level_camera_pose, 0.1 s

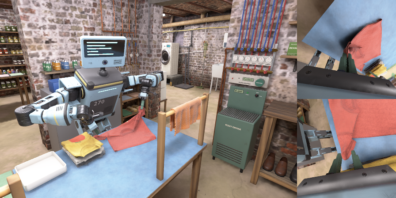R -349 579 1033, 16 86 49, 61 31 -73, 30. L -50 511 1294, -18 93 -31, -13 -33 -93, 3. Base. Camera 1478, 0 32 95, 100 -1 0
R413645508516586549561531427030 L488628573482593469487467407003 B500500500

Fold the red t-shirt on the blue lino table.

R412644508516585549562531427030 L488628573482593469487467407005
